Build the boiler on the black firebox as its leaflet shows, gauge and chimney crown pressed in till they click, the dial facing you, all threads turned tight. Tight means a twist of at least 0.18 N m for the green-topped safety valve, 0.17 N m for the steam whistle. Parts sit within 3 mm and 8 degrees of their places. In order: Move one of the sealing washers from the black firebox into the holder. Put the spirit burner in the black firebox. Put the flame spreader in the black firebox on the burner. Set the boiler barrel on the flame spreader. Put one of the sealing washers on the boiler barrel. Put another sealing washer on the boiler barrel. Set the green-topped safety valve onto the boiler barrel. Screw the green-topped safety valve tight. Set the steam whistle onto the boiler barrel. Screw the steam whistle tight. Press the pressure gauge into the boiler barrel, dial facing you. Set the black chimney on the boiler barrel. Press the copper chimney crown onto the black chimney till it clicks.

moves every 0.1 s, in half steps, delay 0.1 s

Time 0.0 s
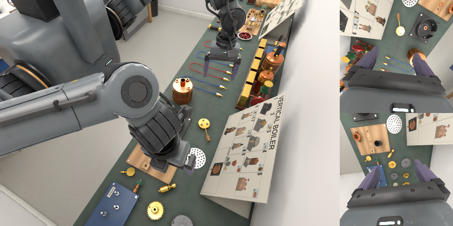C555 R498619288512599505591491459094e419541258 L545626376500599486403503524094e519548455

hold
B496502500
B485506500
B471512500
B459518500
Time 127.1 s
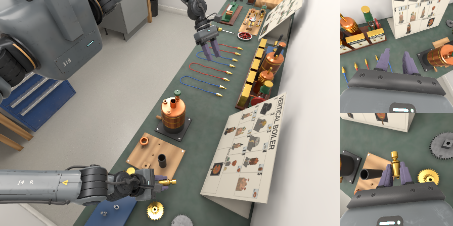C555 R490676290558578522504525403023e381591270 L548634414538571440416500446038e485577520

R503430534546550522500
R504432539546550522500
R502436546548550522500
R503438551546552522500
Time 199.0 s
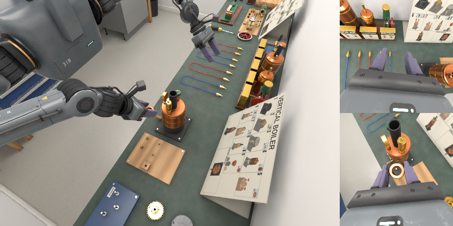C555 R479638349548577542566500424042e388571273 L549634415556571457439500421051e489572515

R560446542500502498500e561464534
R566460546e567470538
R566476546e569480540
R555492537502502500500e555492533
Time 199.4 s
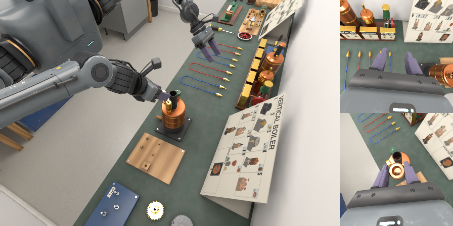C555 R492626358549577541565500424042e402563281 L549634415556571457439500421051e489572515

R538508526
R519514514
R506510505
hold
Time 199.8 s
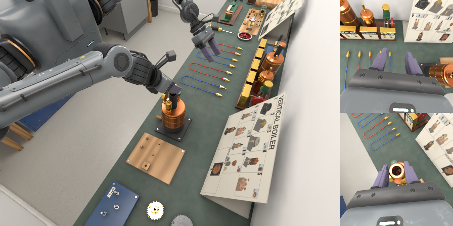C555 R501626364549577541564501423042e411562286 L549634415556571457439500421051e489572515

hold
R500500500
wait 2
R500502500
R500506500
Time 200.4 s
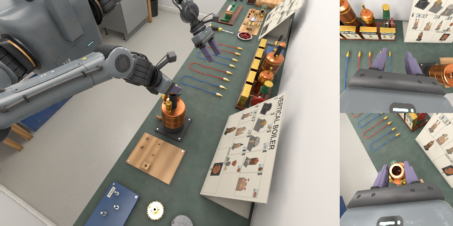C555 R501627364549577541564500423042e411563286 L549634415556571457439500421051e488572515

R500508500
R500508500
R500510500
R500510500
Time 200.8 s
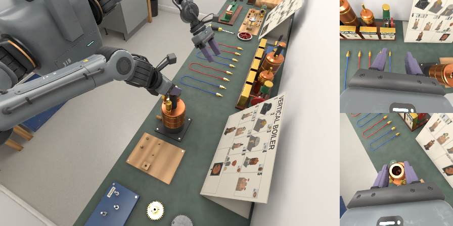C555 R501629364549577541564500423042e412564286 L549634415556571457439500421051e488572515

R500508500
R500506500
hold
hold
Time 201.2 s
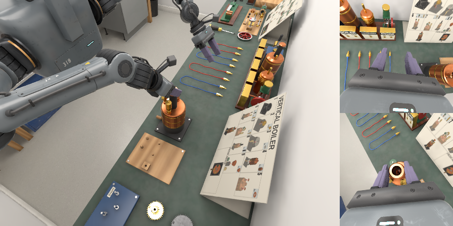C555 R501630364549577541564500423042e412565286 L549634415556571457439500421051e488572515

R498506500
R498508500
R498512500
R498514500
R496518500
R496520500
R496524500498500502500
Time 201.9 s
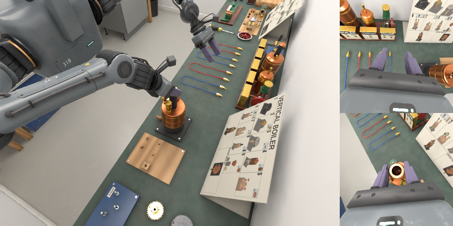C555 R501630364550576542564500423042e412565286 L549633415556571457439500421051e488572515

R496526500
hold
hold
R496518500
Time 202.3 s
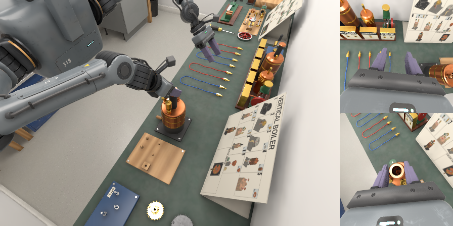C555 R501631364550576542564500423042e411565285 L549634415556571457439500421051e489572515

R496512500
R498506500
R498500500
R498498500
hold
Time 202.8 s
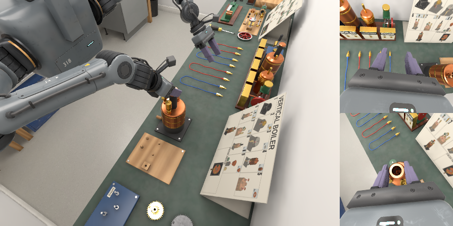C555 R501631364550576541564500423042e412565286 L549634415556571457439500421051e488572515

hold
R500498500500500502514
hold
hold
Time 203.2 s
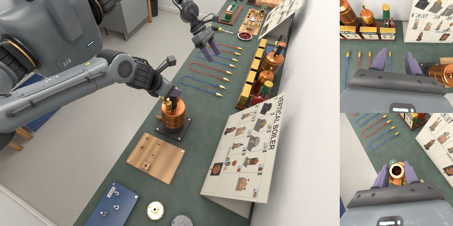C555 R501631364550576541564500423042e412565286 L549633415556571457439500421051e488572515

R498500500
hold
hold
R498496498
R495486493
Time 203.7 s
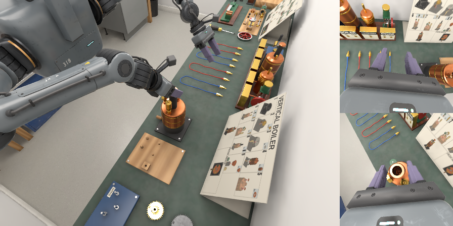C555 R501630364549577541564500423056e412565286 L549634415556571457439500421051e488572515

R485472487
R476456478500500498500
R467446467e448474481
R462440458
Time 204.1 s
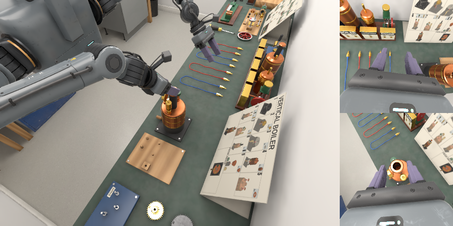C555 R497623361550576541564500423056e407562284 L549633415556571457439500421051e488572515

R458440454
R460442454
R467452461
R476468474
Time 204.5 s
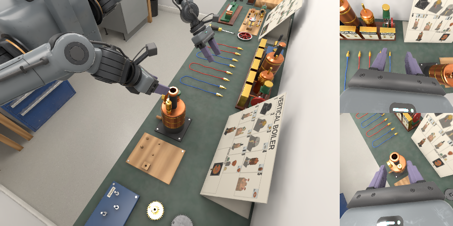C555 R488610351550576541564499423056e393558279 L549634415556571457439500421051e488572515

R487484485
R496494496
hold
hold
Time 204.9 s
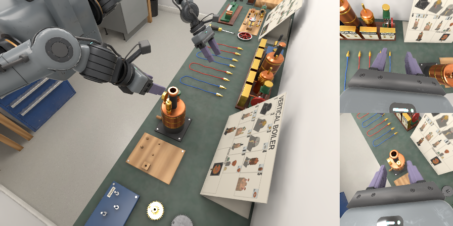C555 R486606348550576541564500423056e388558278 L549634415556571457439500421051e488572515

hold
hold
hold
hold
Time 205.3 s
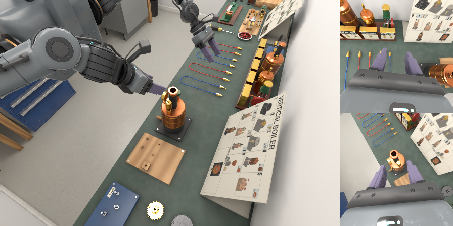C555 R486606348550576541564500423056e388557278 L549634415556571457439500421051e488572515

hold
hold
hold
hold
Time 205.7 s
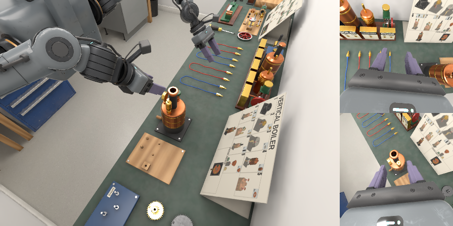C555 R486606348550576541564500423056e388557278 L549634415556571457439500421051e488572515

done
